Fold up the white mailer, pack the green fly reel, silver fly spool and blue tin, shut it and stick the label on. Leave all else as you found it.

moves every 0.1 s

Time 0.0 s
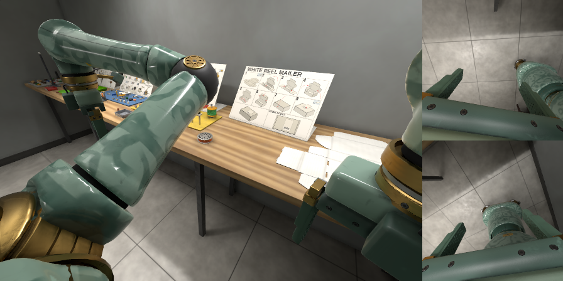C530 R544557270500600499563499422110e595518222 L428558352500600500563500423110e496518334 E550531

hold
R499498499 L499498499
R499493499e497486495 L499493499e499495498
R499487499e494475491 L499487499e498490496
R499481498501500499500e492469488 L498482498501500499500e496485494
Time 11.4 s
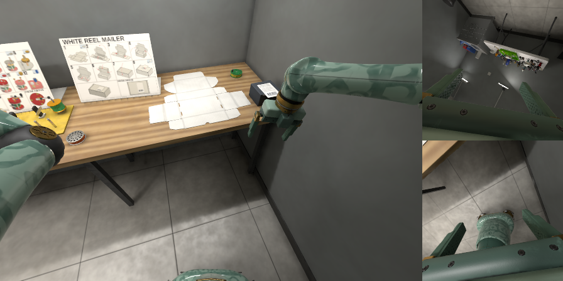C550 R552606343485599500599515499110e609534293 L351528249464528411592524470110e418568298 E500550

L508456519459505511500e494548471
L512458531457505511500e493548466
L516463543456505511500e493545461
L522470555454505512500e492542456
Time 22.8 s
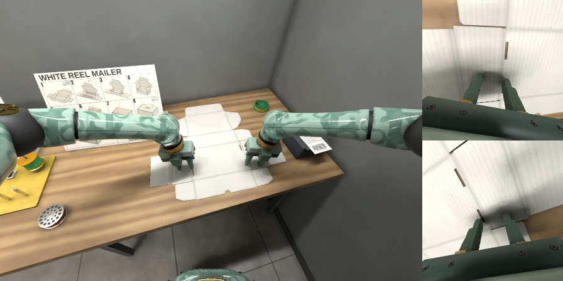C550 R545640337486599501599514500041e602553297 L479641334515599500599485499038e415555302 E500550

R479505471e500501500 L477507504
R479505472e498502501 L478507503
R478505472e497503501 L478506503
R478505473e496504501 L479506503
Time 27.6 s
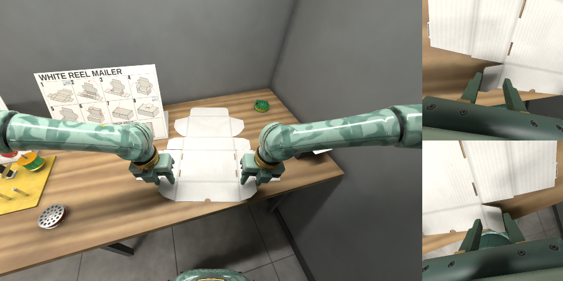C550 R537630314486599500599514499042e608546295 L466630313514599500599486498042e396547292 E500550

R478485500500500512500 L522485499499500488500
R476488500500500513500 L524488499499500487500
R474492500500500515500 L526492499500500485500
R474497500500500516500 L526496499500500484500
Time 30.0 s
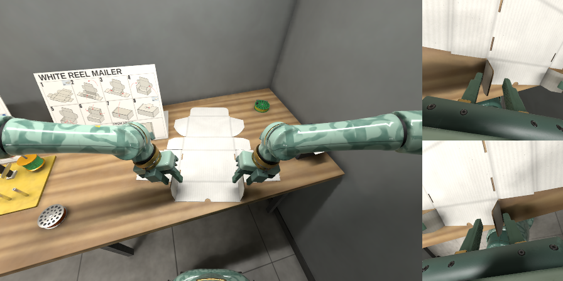C550 R529628313469595501595531499040e610549293 L474628313531595500595469499040e394549289 E500550

R508501519500500496500 L492501520500500505500
R517502538500500491500 L484502539500500509500
R519504549500500490500 L482503550500500510500
R517506549500500492500 L484505549500500508500
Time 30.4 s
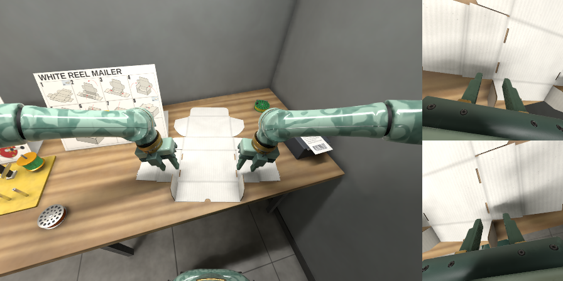C550 R536629329480598500598520499040e605547295 L468629329520598499598480499040e399547293 E500550

R515507548500500494500 L486507548501500507500
R514509548500500494500 L487509549501500506500
R513510548500500495500 L488509550501500505500
R513511548501500495500 L488510549501500505500
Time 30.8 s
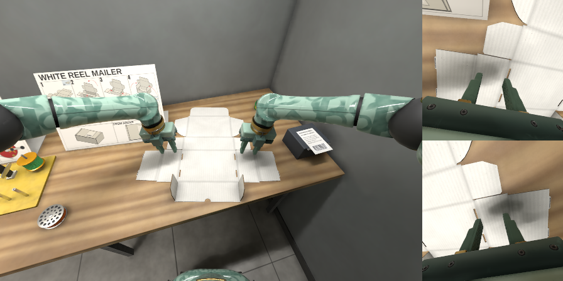C550 R542632349487599499599513499040e596550300 L463633349513599499599487498040e409550299 E500550

R511517544501500496500 L490517545501500504500
R508524537501500497500 L492523538501500504500
R504523522 L496522523
R501515508501500498500 L499515508
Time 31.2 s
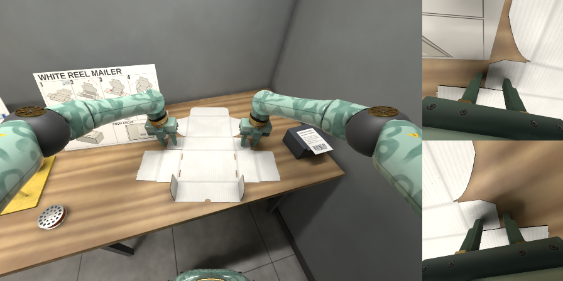C550 R545641362491600499600509499040e582558303 L460641362509600499600491498040e424558303 E500550

R497507500 L503506500
R493503499 L507501499501500501500
R491503499 L509501500
R490502499 L508500500
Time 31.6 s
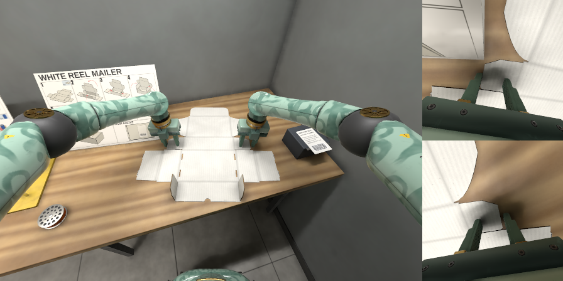C550 R543641362493600500600507499041e579559304 L462642362507600500600493498041e426559304 E500550

R491501499500500501500 L505499500
R494499499e497497502 L502497500
R494495499 L503493500
R494490499500500503500 L504489500500500498500e497491501
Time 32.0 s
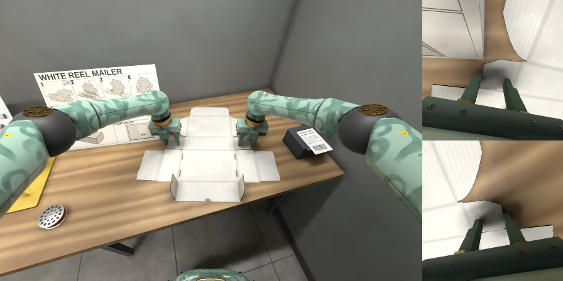C550 R542640362493600500600507498042e578558304 L463640362507600500600493498042e427559304 E500550

R494486498 L506485499
R492483498 L508483499
R489482499500500504500 L510482499500500496500
R486482499500500507500 L512482499500500493500
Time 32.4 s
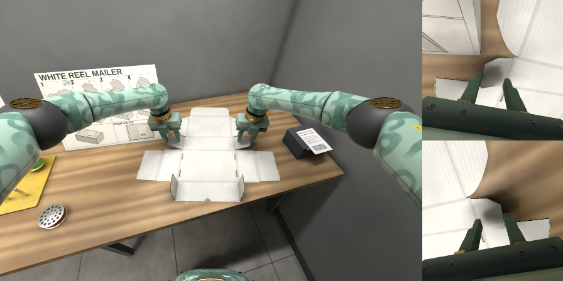C550 R541634362491600500600509498042e580554304 L464635362509600500600491498042e425554304 E500550

R483482499500500510500 L516481499500500490500
R480482499500499511500 L520482499500500489500
R476485499500499512500 L522485499500500488500
R474488499500500514500 L524488499500500487500
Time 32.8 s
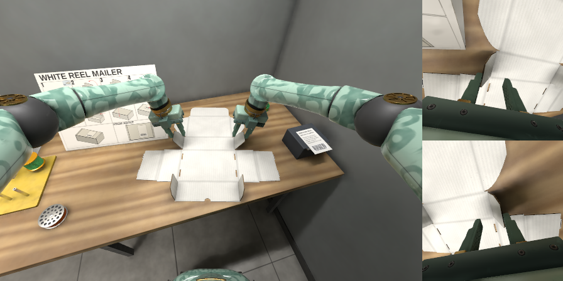C550 R533625363476597501597524499041e583552305 L472626363524597500597476498041e422552304 E500550

R473493499500500515500 L526493499499500485500
R473498499500500515500 L527497499499500485500
R472504499502501515500 L526502499502499485500
R474510499504503513500 L525508500505497487500
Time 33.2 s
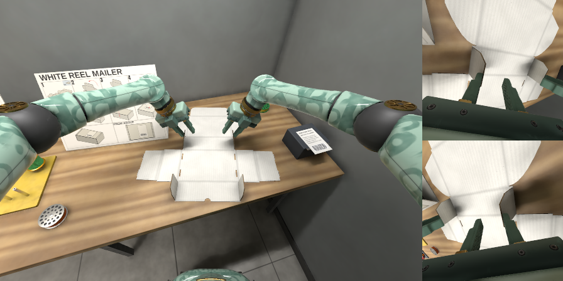C550 R523623363459591503591541499039e584555304 L481624362541591501591459498039e421555303 E500550

R477517499506504510500e504514496 L522515500507496490500e495513495
R478519500508504507500 L520520500508496493500
R483521500507504504500 L516521499507497496500
R488523499505503502500 L512523499505497498500
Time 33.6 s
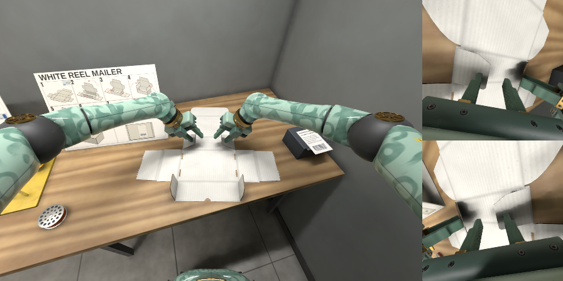C550 R515631363451586513587549498040e584561302 L490631362549586512587450498040e420561301 E500550

R493518499503501501500 L507518500
R498509499501500500500 L501510500501499501500
R506492499499499497500 L494492499499501503500
R513479499497498494500 L487478499497502506500
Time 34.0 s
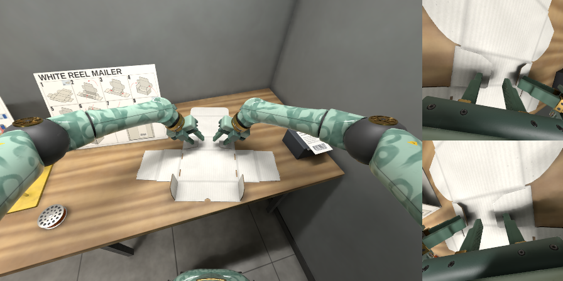C550 R515633363453587514588548499040e583563301 L490633362547587513588452499040e422563301 E500550

R522476500495498492500 L479475500495503508500
R528482499493497491500 L473482499494503509500
R532492499492497489500 L468492500492503511500
R532499499492497489500 L468499500492503511500
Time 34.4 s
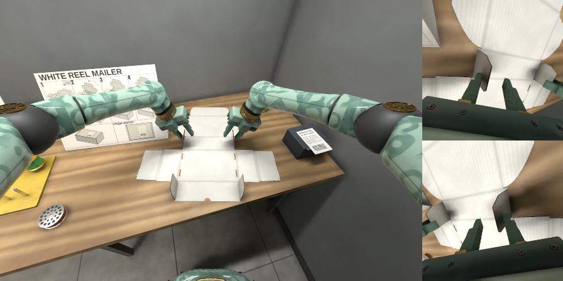C550 R527627362465594504594535498040e585556303 L478627362535594503594465499040e420556303 E500550

R520502499495498493500 L479502499494502507500
R508500499498499497500
hold
hold
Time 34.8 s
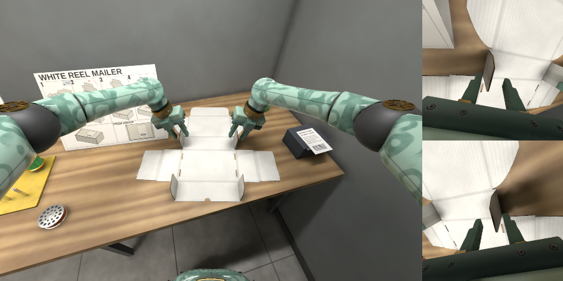C550 R530628362469595501595531499040e584555303 L474628362531595499595469499040e421555303 E500550

hold
hold
R508498480500500495540e517487497 L492498480500501505540e482487496
R518497461500500490500 L481497461500501510500
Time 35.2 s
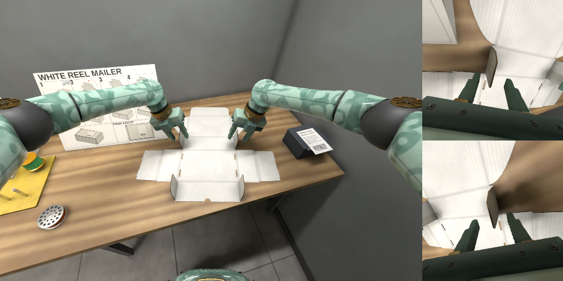C550 R531628359472596500596528499054e586553302 L473628359529596499596471498047e419553302 E500550

R531500456500500489500 L468501457501500511500
R540507463500500490500 L459508464500500510500
R547513472499500491500 L453514473499500509500
R549517477499500492500 L451517478499500509500
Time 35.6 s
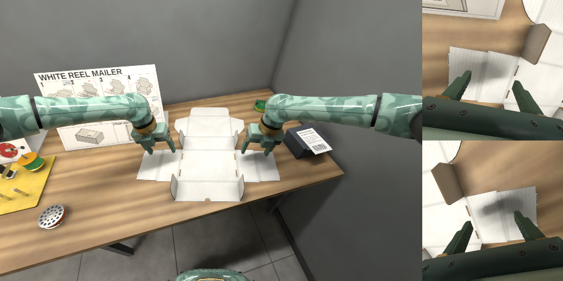C550 R549631343487599501599513498080e602548297 L455631344513599500599487498080e404548296 E500550

R544522481499500493500 L456523482500500508500
R536527483500500494500 L464527485500500506500
R521524490500500496500 L479524491
R507516496 L492515497
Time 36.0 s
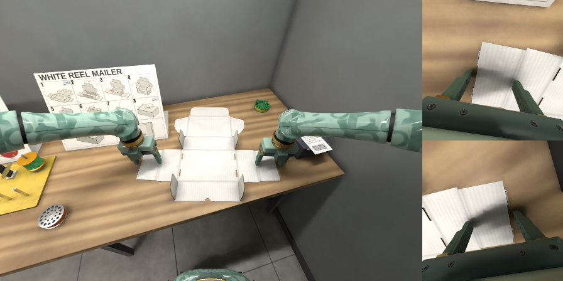C550 R561641338494600500600506498080e609551293 L443641339506600500600494498080e397552291 E500550

R497506500 L503506499500500501500
R493502500 L507501499
R491501500e494498505 L509501500
R489501500 L508500500
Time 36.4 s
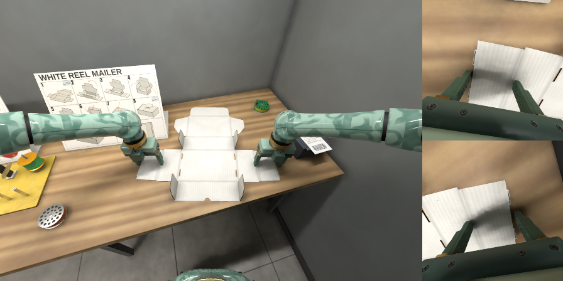C550 R559641338496600500600504498081e607551294 L445642339505600500600495498081e398552293 E500550

R492499500 L506499500
R495497500 L503496500
R496492500 L503492500500500498500
R496487500500500503500 L503487500500500497500
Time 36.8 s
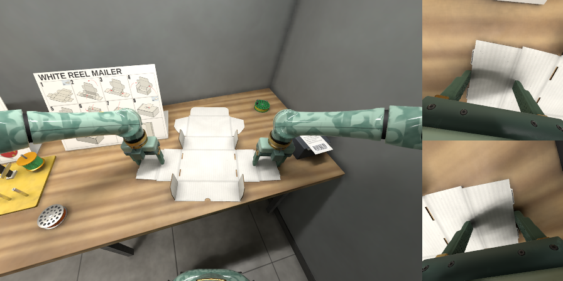C550 R558640338495600500600505498082e606550294 L445640338505600500600495498082e399552293 E500550

R495483500500500504500 L505484500500500496500e495490498
R493481500500500506500 L507481500500500495500
R490480500500500507500 L510479499500500493500
R487479499500500508500 L513479499500500492500
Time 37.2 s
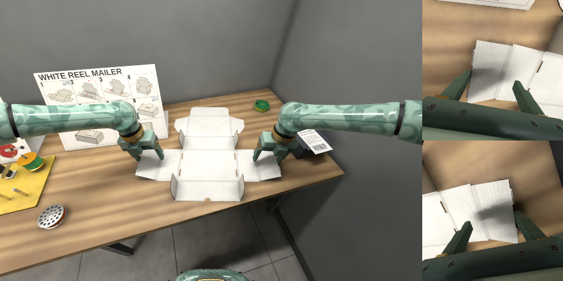C550 R557633338490599500599510498082e609547293 L447633339510599500599490499082e396548291 E500550

R482478500500500510500 L516479499500500490500
R479478500500500511500 L520479499500500489500
R476481500500500513500 L524481499500500488500
R475484500500500513500 L526484499500501487500
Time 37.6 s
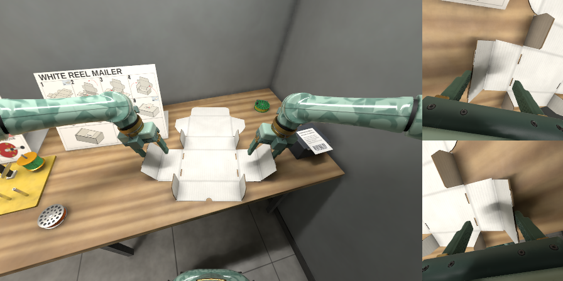C550 R549624338474597500597526498081e612545292 L455624338525597500597475499081e394546290 E500550

R473488500500500513500 L528488499500501486500
R473492500500500513500 L528493499499500486500
R473497500500500512500 L528499499499500488500
R477501500500500508500 L524505499500500491500
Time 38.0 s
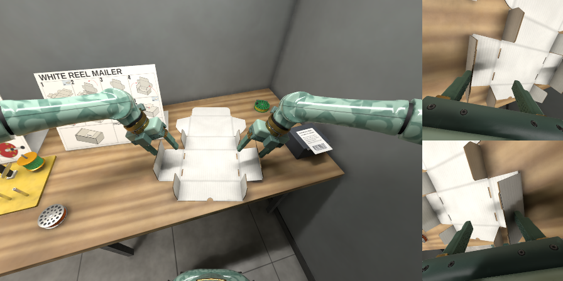C550 R538621338459591501591541498081e611548292 L466620339540592499592460498079e394548290 E500550

R496501500500500500500 L505506499500500499500
R516500500500500493500 L483505499500500506500
R528502500500500489500 L470508500500500510500
R530504500500500488500e504489498 L469510500500500511500
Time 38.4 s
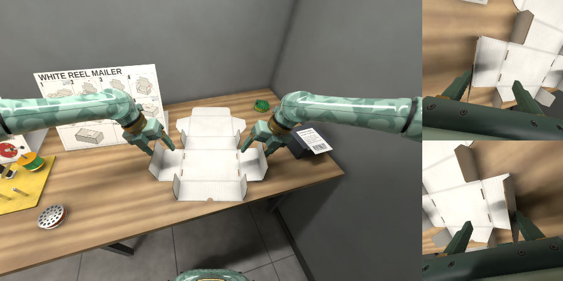C550 R545622338468595500595532498080e611547292 L459622338531595499595469498080e394547290 E500550

R526498500500500489500e502485500 L476501500500500510500
R516485500500500489500e499481502 L485486500501500510500
R500469499500500488500e489474509 L501470499501500512500e510472509
R487461500500500487500 L513462498500500513500
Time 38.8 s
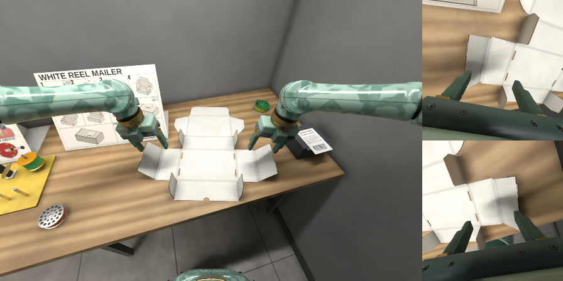C550 R548614338484599500599516498080e610540293 L456615339516599500599484498080e395541291 E500550

R488472501500500491500 L512472499500500509500
R496490500500500496500 L505489500
hold
hold
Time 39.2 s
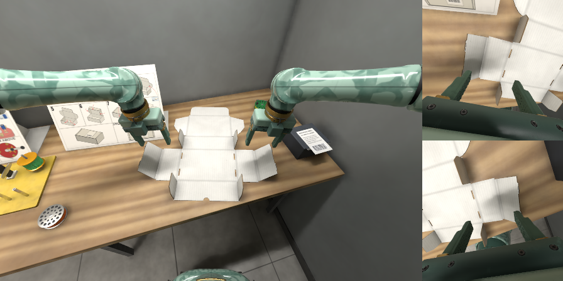C550 R546610338490599500599510498080e606534296 L458610338510599500599490498080e399535294 E500550

R490496493501486498504 L508496493500514502530
R481492486501473496500 L516493487501527504500
R478491483501467495500 L520491484502533505500
R480493484501467495500 L521492483502534505500
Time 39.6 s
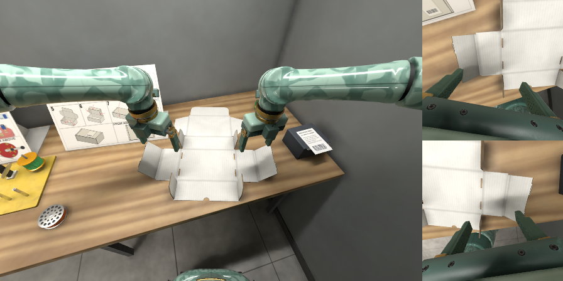C550 R539607333496600499594505534084e602533298 L464607334505600499592496462110e402534296 E500550

R482497484499467497500 L524495483502534503500
R485500483497467498500 L528499483501534502500
R489505483496468499500 L532504482500533500500
R492507483495468500500 L536508480499533498500
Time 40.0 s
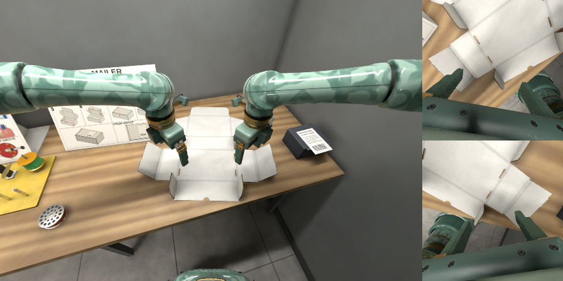C550 R534608327500600495572504569084e597534300 L474607327502600499568498427110e409535300 E500550

R495510483493468501500 L539510479499533497500
R496511483492468501500 L540511479499534496500
R497512483492468501500 L539515479499533496500
R497513484492469501500 L537521480499531496500
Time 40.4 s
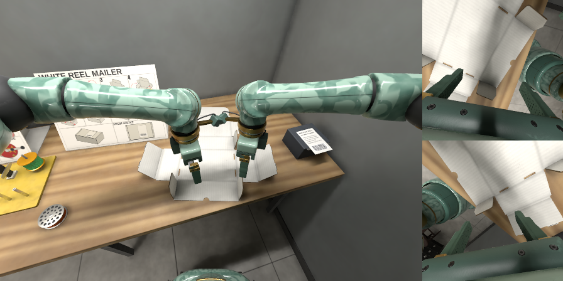C550 R532613319504599484527515595084e594540302 L492614318505600495520494402110e419542304 E500550

R497523483493473501500 L530533484499525497500
R498534483495479500500 L521544489500518498500
R499544485497488500500 L510551494500509499500
R499547488 L503551498500503499500
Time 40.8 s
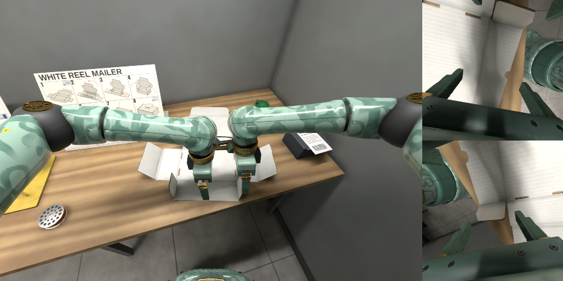C550 R531628313508597478502522598084e591550302 L500632314506600492497493400110e428556305 E500550

R499536491 L499539500
R500521495 L499524500500499500500
R500508498 L499510500
hold
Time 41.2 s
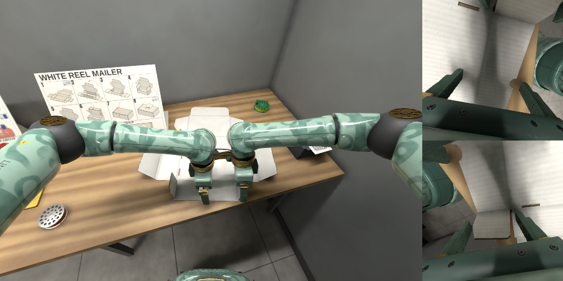C550 R531637311508597479503521598084e590558301 L500641314506600493497493400110e430564303 E500550

hold
L499505500497500500500
L499506500496500500500
R499500504 L499508499495500500500
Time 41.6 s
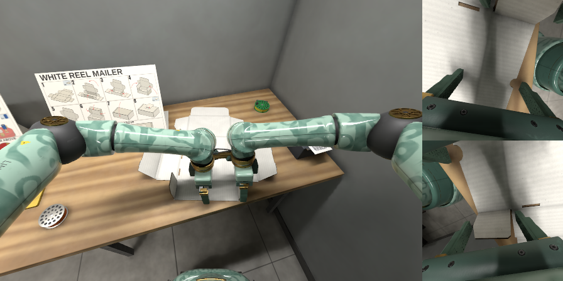C550 R531636312508597479503521598084e590558302 L500641315506599492497492400109e430564304 E500550

R499500508 L499510499
R499499509498500500500
R499498508496500500500
R500497508492500500500
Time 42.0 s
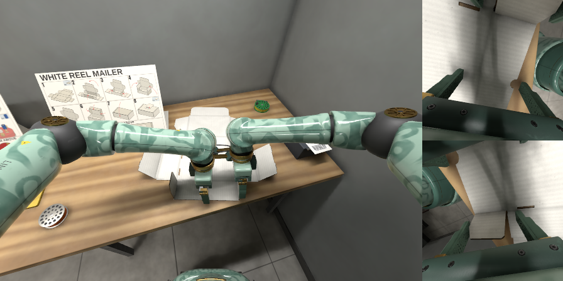C550 R530636315508596475503525597085e588558302 L500641315506600493497493400109e430564304 E500550

R501496509490500500500
R501497509487500501500
R501496510485501501500
R501495511488501502500
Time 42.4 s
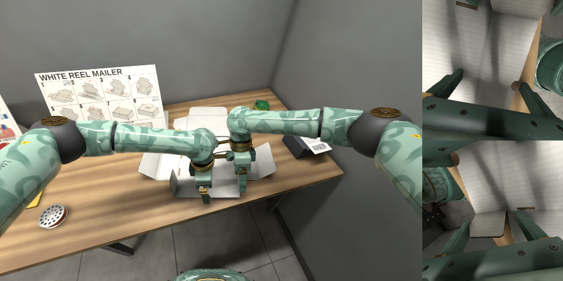C550 R531634317507591458503542591085e583559303 L500641315506600493497493400110e430564304 E500550

R500493512495502503500
R500491514506502504500
R501488517515502503500
R502487518519501503500
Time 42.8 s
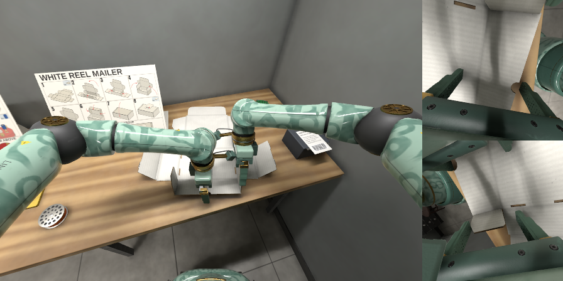C550 R530630322501594465502535594086e585557303 L500641316506600493497493400110e430564304 E500550

R501487519520501502500
R501489519520501501500
R501491519520501500500
R501492522520501500500
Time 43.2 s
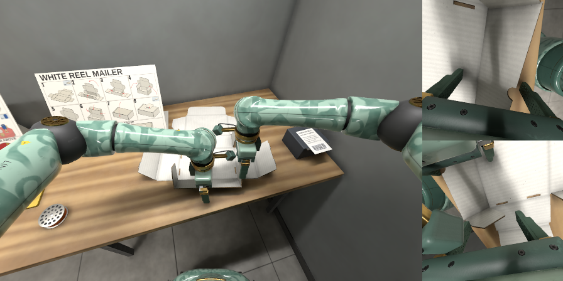C550 R531625328500600491503509600086e592552302 L500641316506600493497494400110e430564304 E500550

R501495524518500500500
R502501523512500500500
R502507520
R502509514
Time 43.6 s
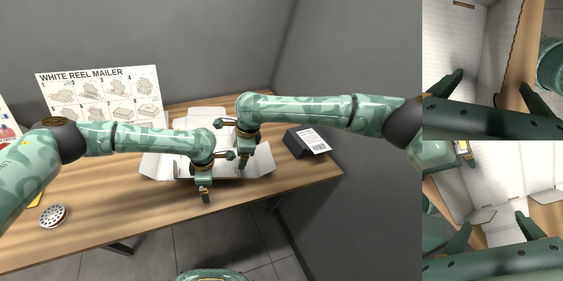C550 R531623336500600503503497600084e593551302 L500641316506600493497494400110e430564304 E500550

hold
hold
hold
R501509507502497499500
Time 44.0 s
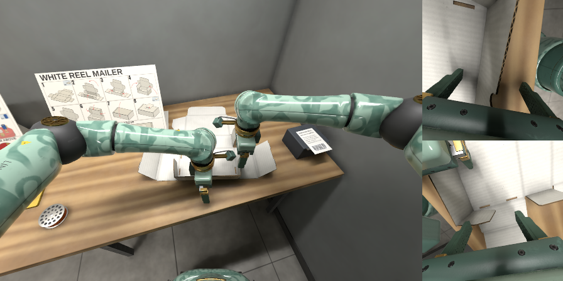C550 R531623337499600503503497600084e592551302 L500641316506600493497494400110e430564304 E500550

R499509513501495499500
R499511515501496499500
R500512513 L499507496494499500500
R501511508 L500499498496497500500
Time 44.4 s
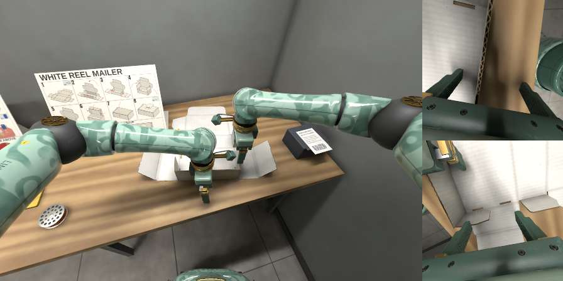C550 R530624342500600502498498600084e589553303 L500641315506600493497493400110e430564303 E500550

L502491504499495500500
L502489523500496499500
R502507498 L500493540
L498498546499499500500
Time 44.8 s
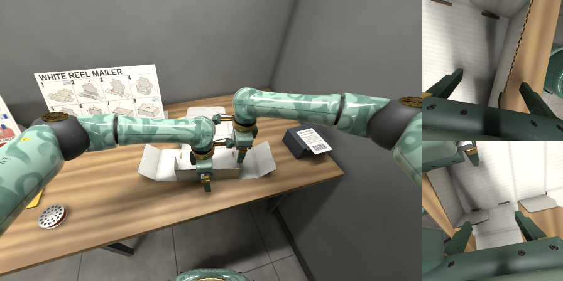C550 R530624342500600502498498600083e588553303 L501638324507600494502494400110e432562304 E500550

L499500540
L500502522
L500506503500500500500
L500512496498500500500
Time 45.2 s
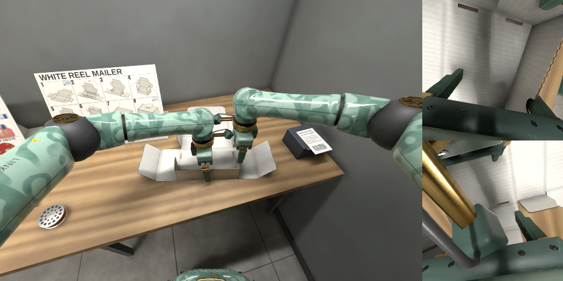C550 R530624342500600502498498600083e589553303 L501639333507599492502492400110e437563304 E500550

R501506500 L500515497495500500500
R501496507 L501511499
R501487517502500498500
R501489534506500497500
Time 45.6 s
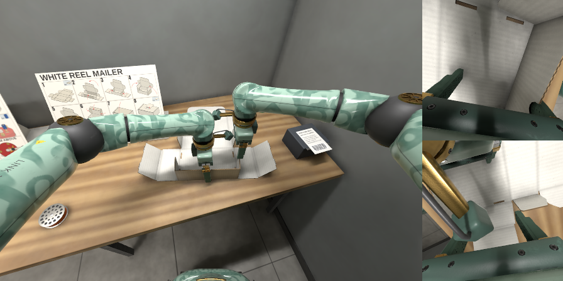C550 R530621347502600504498496600084e587552304 L501641334507599492503491400109e438564304 E500550

R500499544510500496500
R501506548512501495500
R500507546512501496500
R500505530508500497500
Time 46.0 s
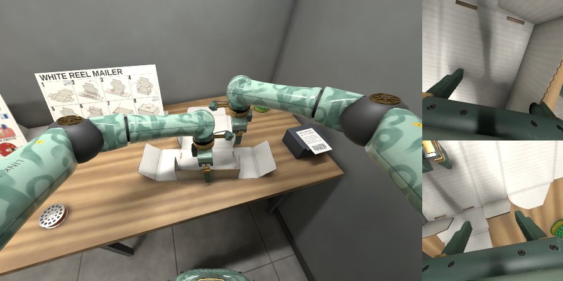C550 R531623365508598519498481598084e578553306 L501641334506599492503492400109e438564304 E500550

R501503513504500499500
R501501503
hold
R500504502
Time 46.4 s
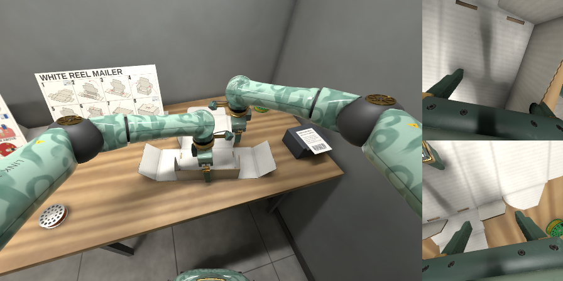C550 R531623366508597521498479598084e576554306 L501641334506600492503492400109e438564305 E500550

R500521506e491508500
R499538509500499500500
R499536507
R499523504
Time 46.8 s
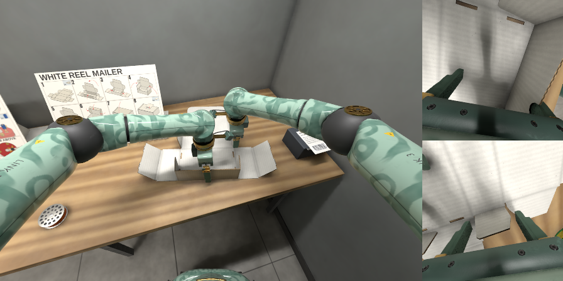C550 R531634369508597521497479598084e571559305 L501641334506600492503492400109e438564304 E500550

R500511499
R500504495
R501500494502500500500
R501499495504500500500
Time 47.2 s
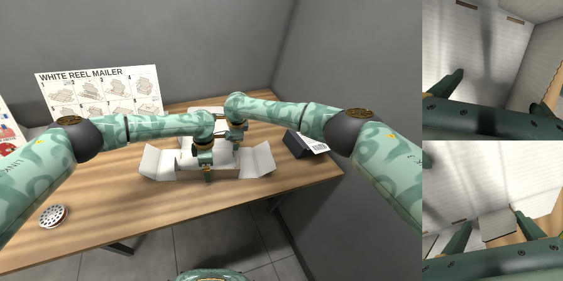C550 R531636367508597524497477597085e572560305 L501641334506600492503492400109e438564304 E500550

R501498495507500500500
R501498495510500501500
R500497494513500502500
R500497492514500502500
